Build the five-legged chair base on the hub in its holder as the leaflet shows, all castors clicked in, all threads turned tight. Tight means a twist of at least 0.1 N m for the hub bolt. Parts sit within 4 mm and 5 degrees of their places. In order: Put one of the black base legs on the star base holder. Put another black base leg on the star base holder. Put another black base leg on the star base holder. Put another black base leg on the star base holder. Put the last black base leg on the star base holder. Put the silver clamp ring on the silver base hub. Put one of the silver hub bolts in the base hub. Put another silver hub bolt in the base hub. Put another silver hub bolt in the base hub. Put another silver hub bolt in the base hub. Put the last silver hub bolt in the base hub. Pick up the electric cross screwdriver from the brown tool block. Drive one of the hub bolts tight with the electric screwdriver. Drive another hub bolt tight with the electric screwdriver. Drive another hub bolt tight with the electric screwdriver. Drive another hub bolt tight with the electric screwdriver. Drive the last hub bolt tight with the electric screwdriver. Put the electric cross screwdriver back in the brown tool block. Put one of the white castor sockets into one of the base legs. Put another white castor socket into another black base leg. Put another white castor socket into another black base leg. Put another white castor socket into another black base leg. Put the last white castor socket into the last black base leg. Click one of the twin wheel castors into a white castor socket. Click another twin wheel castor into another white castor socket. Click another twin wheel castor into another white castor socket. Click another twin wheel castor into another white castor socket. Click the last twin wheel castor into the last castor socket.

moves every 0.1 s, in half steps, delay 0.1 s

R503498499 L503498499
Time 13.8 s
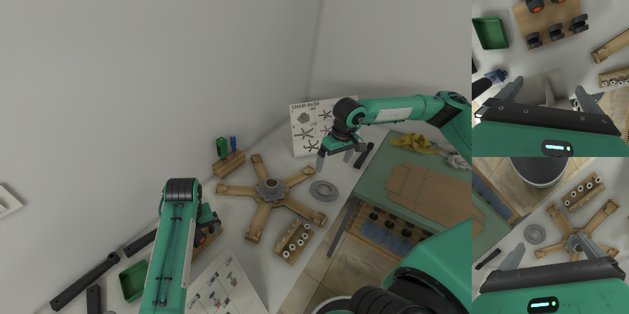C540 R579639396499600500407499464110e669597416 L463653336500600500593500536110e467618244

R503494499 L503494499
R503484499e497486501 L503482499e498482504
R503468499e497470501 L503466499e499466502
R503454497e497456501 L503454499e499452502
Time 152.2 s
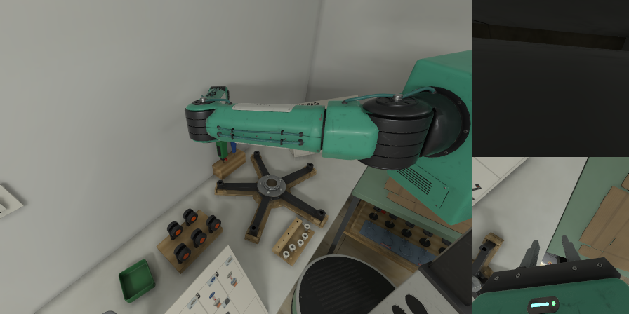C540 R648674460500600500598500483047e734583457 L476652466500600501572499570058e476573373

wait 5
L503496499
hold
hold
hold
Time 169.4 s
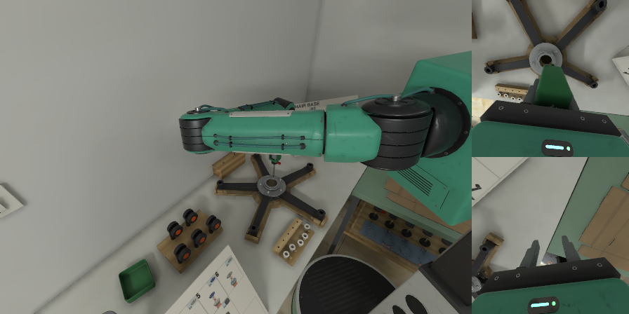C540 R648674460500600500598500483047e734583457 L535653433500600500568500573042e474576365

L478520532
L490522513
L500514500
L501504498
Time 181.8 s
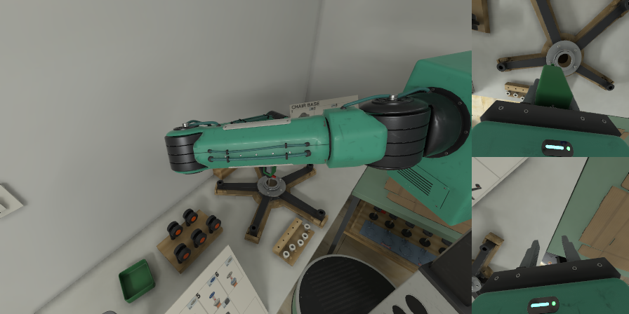C540 R648674460500600500598500483047e734583457 L530656415500600500565499576042e470576347

L557476562501508503500
L563492569502508501500e529514598
L558506560502506501500e529514587
L546514547502506501500e527518567
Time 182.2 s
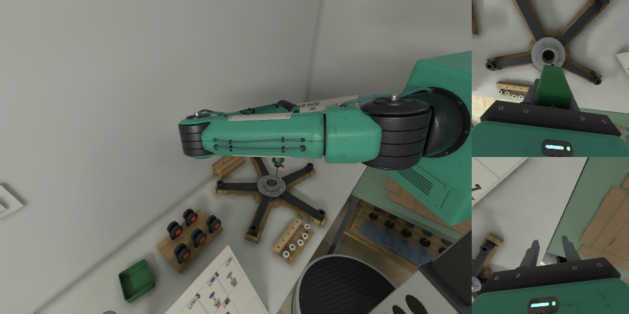C540 R648674460500600500598500483047e734583457 L541653428500600500569500572042e473578363

L527520524e518516540
L511520509
L502512501
hold
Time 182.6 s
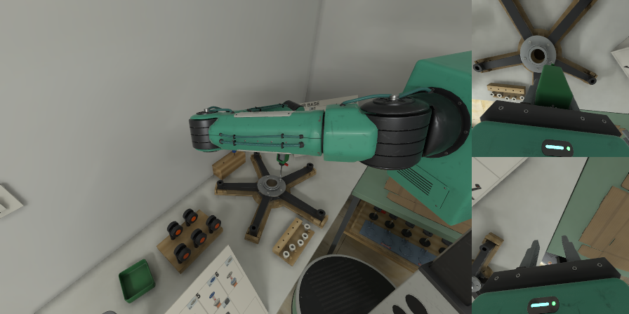C540 R648674460500600500598500483047e734583457 L546658433499600501571500571042e477581372

L501498498
hold
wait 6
L502502496
L502508496
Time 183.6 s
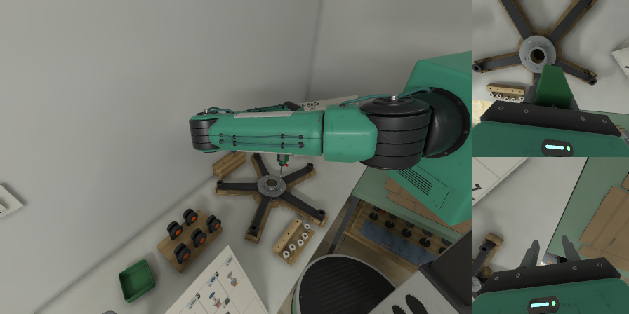C540 R648674460500600500598500483047e734583457 L546658433500600501571500571042e477581372

L502512496
L501512498
L501512498500502500500
L501512498
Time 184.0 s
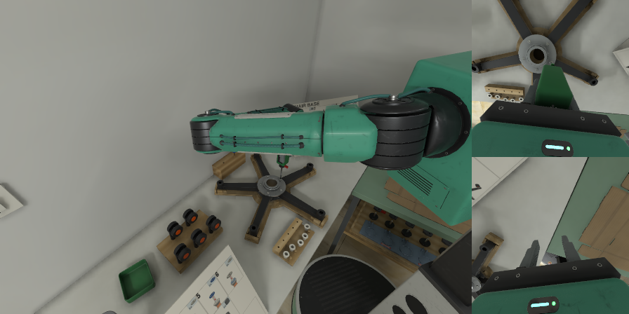C540 R648674460500600500598500483047e734583457 L546660433500600501571500571042e478583372

L499514497
L498514499
hold
L498512499501502498500
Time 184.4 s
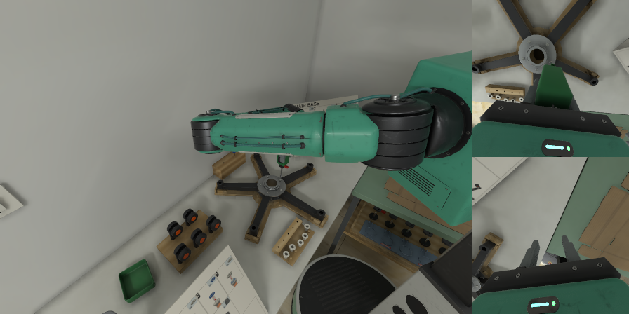C540 R648674460500600500598500483047e734583457 L546661433499600501571500570042e478583373

L499512497
hold
L499512497500502500500
hold
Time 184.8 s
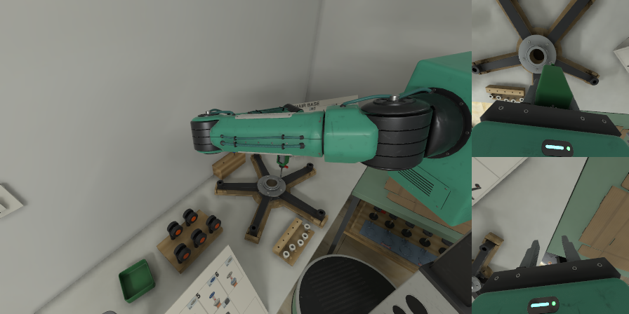C540 R648674460500600500598500483047e734583457 L546661433500600501572500570042e478583373

hold
hold
L499512497501502498500
hold
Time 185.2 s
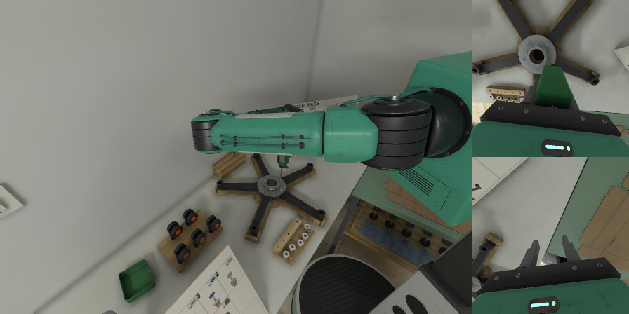C540 R648674460500600500598500483047e734583457 L546661433499600500572500569042e478583373

hold
L499512497
L499512497500502500500
hold
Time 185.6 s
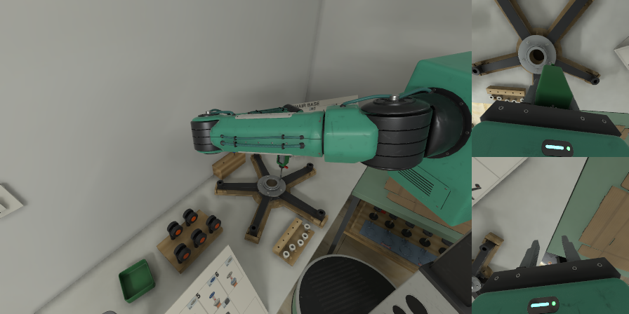C540 R648674460500600500598500483047e734583457 L546661433500600500573500568042e478583373

L499512497
L499512497501502498500
hold
L499512497
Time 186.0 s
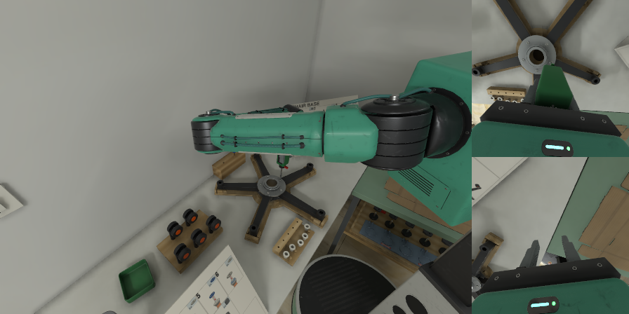C540 R648674460500600500598500483047e734583457 L546661433500600500574500567042e478583373

hold
hold
L499512497501502498500
hold
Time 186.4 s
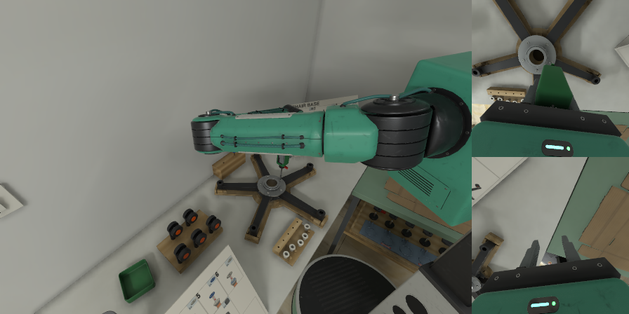C540 R648674460500600500598500483047e734583457 L546662433500600500574500567042e478583373

hold
L500498500500500500500
hold
hold
